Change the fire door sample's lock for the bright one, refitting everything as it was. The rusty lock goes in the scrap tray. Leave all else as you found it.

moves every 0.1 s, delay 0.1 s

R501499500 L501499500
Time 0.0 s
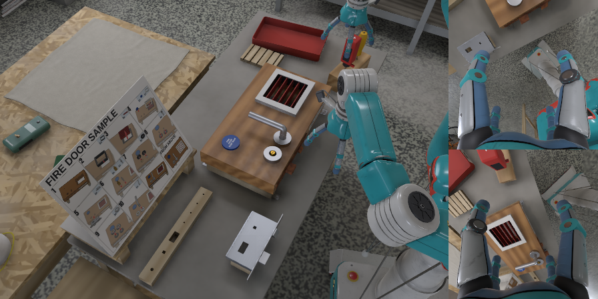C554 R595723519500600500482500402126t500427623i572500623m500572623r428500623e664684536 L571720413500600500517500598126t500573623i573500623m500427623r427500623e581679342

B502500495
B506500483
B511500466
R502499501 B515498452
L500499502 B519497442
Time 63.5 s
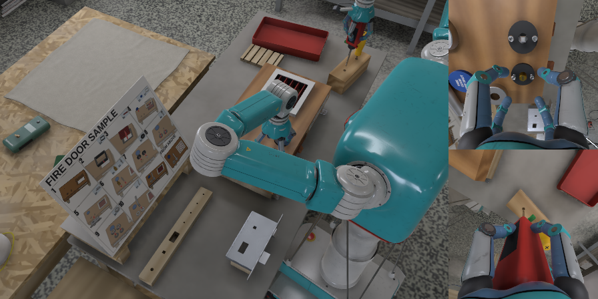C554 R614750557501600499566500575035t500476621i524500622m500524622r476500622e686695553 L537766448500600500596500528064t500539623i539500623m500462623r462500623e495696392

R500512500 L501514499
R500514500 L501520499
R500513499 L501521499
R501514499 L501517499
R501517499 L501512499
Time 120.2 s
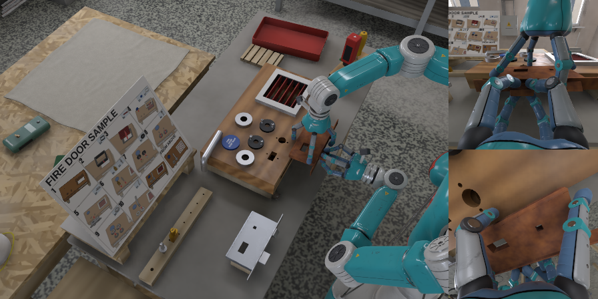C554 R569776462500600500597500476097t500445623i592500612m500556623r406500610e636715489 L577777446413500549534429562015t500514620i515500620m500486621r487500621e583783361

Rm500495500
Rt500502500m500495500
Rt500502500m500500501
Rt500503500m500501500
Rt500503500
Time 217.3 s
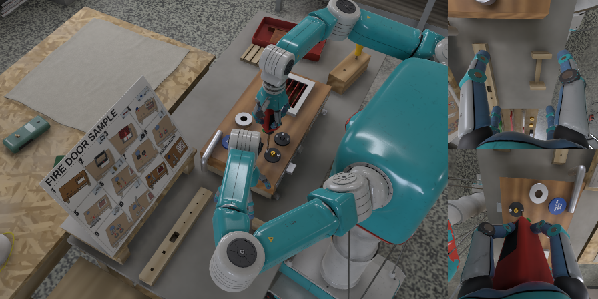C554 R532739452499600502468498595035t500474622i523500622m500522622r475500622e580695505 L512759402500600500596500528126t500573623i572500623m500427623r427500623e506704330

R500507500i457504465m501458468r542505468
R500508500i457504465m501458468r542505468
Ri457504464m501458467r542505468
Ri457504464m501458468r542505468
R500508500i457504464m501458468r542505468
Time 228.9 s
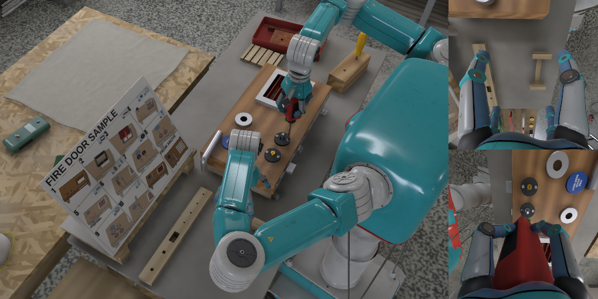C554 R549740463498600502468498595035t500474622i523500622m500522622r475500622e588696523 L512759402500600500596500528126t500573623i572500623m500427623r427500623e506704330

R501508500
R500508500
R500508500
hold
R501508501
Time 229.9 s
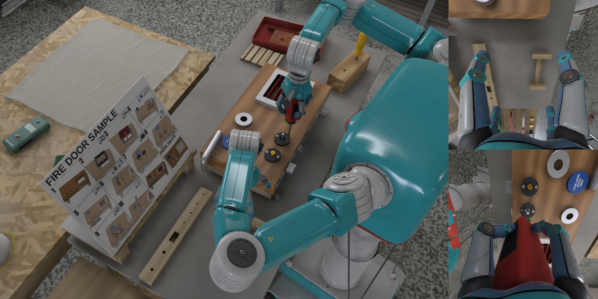C554 R549741463498600502468498595035t500474622i523500622m500522622r475500622e588696524 L512759402500600500596500528126t500573623i572500623m500427623r427500623e506704330

hold
hold
hold
hold
hold
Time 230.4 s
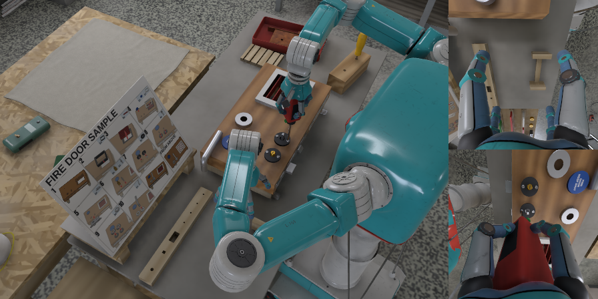C554 R549742464498600502467498594035t500474622i523500622m500522622r475500622e588696524 L512759402500600500596500528126t500573623i572500623m500427623r427500623e506704330

hold
hold
hold
hold
hold
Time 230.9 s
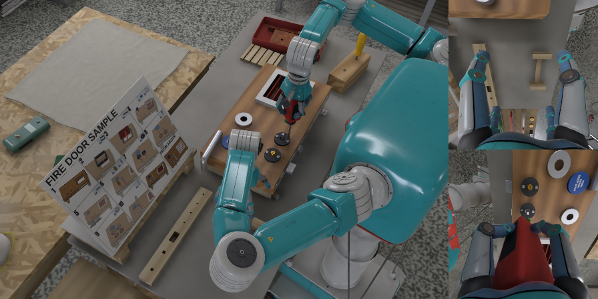C554 R549742464498600502466498594035t500474622i523500622m500522622r475500622e588696524 L512759402500600500596500528126t500573623i572500623m500427623r427500623e506704330

hold
R500506500
hold
hold
hold
hold
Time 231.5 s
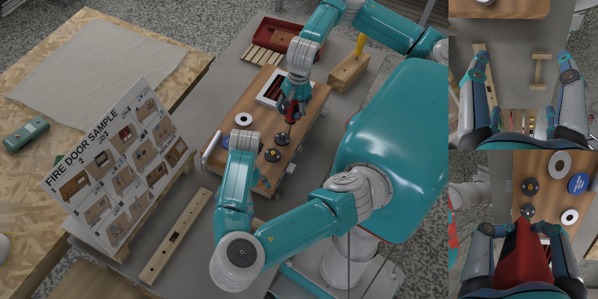C554 R549742464498600502466498594035t500474622i523500622m500522622r475500622e588697524 L512759402500600500596500528126t500573623i572500623m500427623r427500623e506704330

hold
R500502500 L501500506t500496500i496500500m500504500r503500500
R500499500 L501502513t500488500i488500500m500512500r512500500
R500498500500499500500 L501504524t500488500i488500500m500512500
R500497500500496500500 L503505533t500490500i489500500m500511500r511500500
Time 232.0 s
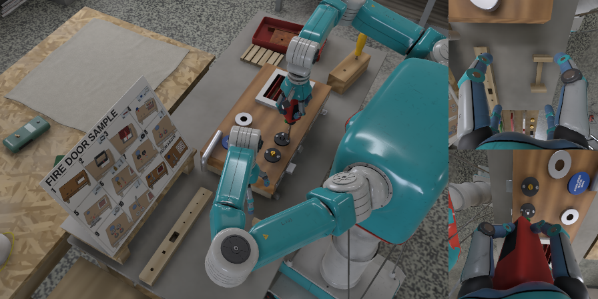C554 R549741463499600502464498593035t500474622i523500622m500522622r475500622e588696523 L513760410501600500596500528110t500562623i561500623m500439623r438500624e502708336

R500495500e501496501 L504507540500501501500t500493500i489500500m500511500r510500500
R501492500e501493500 L504508544t500494500i490500500m500511500r511500500
R501486500 L504508545t500495500i496500500m500504500r504500500
R502482501 L505508544t500495500i496500500m500504500r504500500
R505479506500502500500 L504507541t500501500i494500500m500506500r505500500
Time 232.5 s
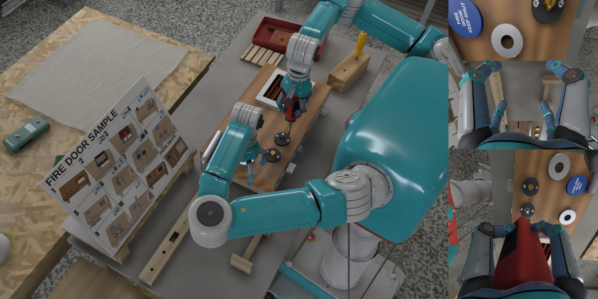C554 R549737464499600502463498593035t500474622i523500622m500522622r475500622e589693523 L514765432500600499596500528093t500554624i552500623m500448623r447500624e492718363

R510479514500505500500 L504506536t500489500i475500497m500525497r525500497
R519486526500509500500 L503504527t500497500i499500500m500501500r502500500
R527494537500512500500 L503502517t500491499i492500499m500508499r509500499
R530498542500514500500 L502501508t500502499i512500500m500488500r489500500
R530499543500515500500 Li508500500m500492500
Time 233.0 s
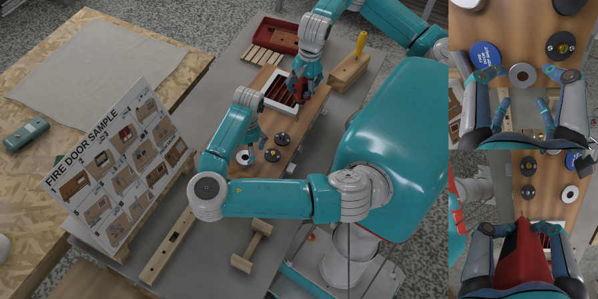C554 R560732480499600501480498598035t500474622i523500622m500522622r475500622e601691538 L516767445500600500596501528074t500546623i541500623m500459623r459500623e492721377

R529499542500515500500
R529499542500514500500
R530498543500514499500
R530498543500514499500e549500524
R530499542501515500500e551499520
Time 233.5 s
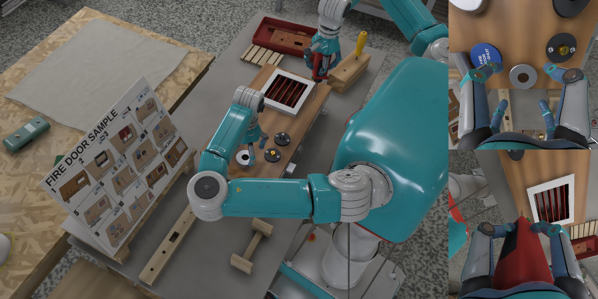C554 R576732503499600501507499600035t500474622i523500622m500522622r475500622e626693554 L516767445500600500596500528086t500550623i549500623m500451623r451500623e492721377

R530499542501515500500e552501516
R529498542500514499500e552501512
R529499542500514499500
R529499542501514500500
R530501542501514500500
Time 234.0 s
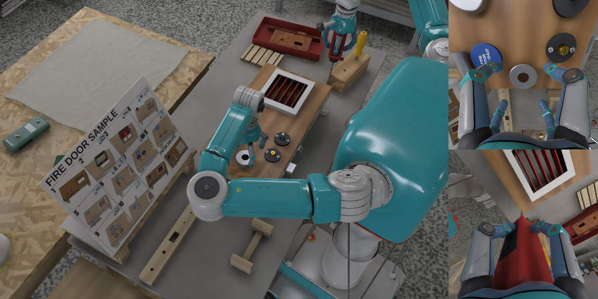C554 R594733529499600502537499593035t500474622i523500622m500522622r475500622e655694560 L516767445500600500596500528086t500550623i549500623m500451623r451500623e492721377

R529505542500514500500
R528511541500514500500
R527517539501514500500
R526520537501513500500
R524521535500512500500
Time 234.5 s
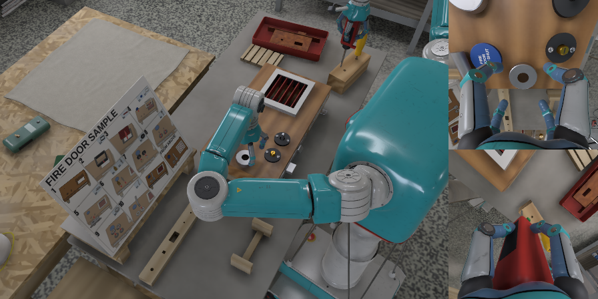C554 R608741548500600502558499582035t500474622i523500622m500522622r475500622e679695556 L516767444500600500596500528086t500550623i549500623m500451623r451500623e492721377

R522520530500510499500
R514517519501506499500
R506513508501503500500
R502507502
hold
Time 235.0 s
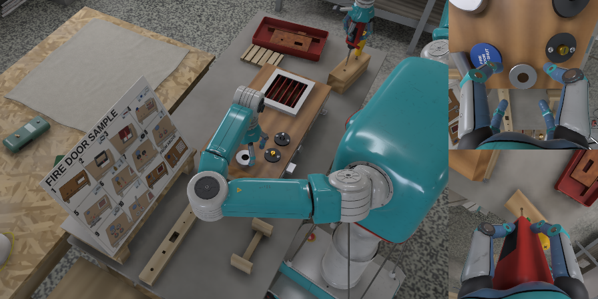C554 R614751558501600502566498575035t500474622i523500622m500522622r475500622e686696553 L516767444500600500596500528086t500550623i549500623m500451623r451500623e492721377

hold
hold
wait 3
R500503498 L500503499
R500510497 L500508499
R501513498 L500514499
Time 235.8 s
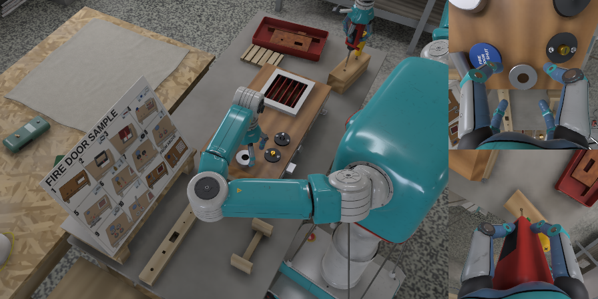C554 R614754557500600502566498575035t500474622i523500622m500522622r475500622e686696553 L516770444500600500596500528086t500550623i549500623m500451623r451500623e492722376

R501513499 L500518499
R501515499 L501516499
R501517499 L501511499
R501521499 L501505499
R501523499e497504502
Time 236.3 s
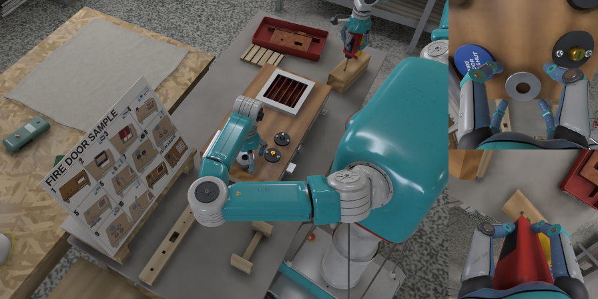C554 R614765557501600502566498575035t500474622i523500622m500522622r475500622e685699554 L516777444500600500596500528086t500550623i549500623m500451623r451500623e492726376

R501519499
R500511499
R501504499
hold
L500499499
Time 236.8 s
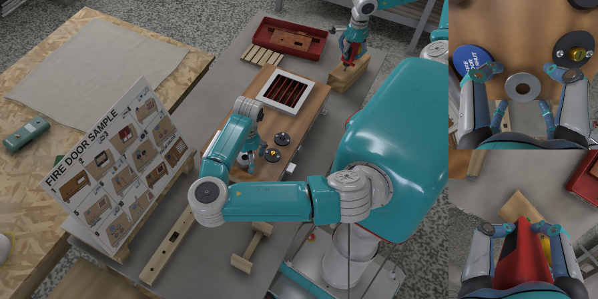C554 R614770557500600502566498575035t500474622i523500622m500522622r475500622e684700555 L515777444500600500596500528086t500550623i549500623m500451623r451500623e492726376

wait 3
R501499500t500517493i474500487m500475487r526500488 Lt500494500i495500500m500505500r506500500
Rt500500501i499500500m500499500r501500500
Rt500499500i501500500m500501500r499500500 Li495500500m500505500
Rt500498500i502500500m500502500r498500500 Lt500495500i495500500m500505500r505500500
R500498499t500497499i503500499m500502499r498500499 Lt500495500i495500500m500505500r505500500
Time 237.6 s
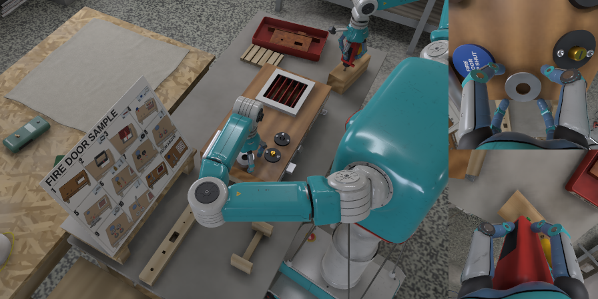C554 R614770557500600502566498575040t500471623i526500623m500525623r472500623e684700555 L515777444500600500596500528074t500543623i544500623m500456623r456500623e492726376

Rt500492500i510500500m500511500r492500500 Li495500500m500505500r505500500
Rt500490500i511500500m500513500r490500500 Lt500496500i495500500m500505500r505500500
Rt500494500m500511500r492500500 Lt500496500i495500500m500505500r505500500
Rt500498500r495500500 Lt500496500i495500500m500505500r505500500
Rt500500501m500502500 Lt500496500i495500500m500505500r505500500
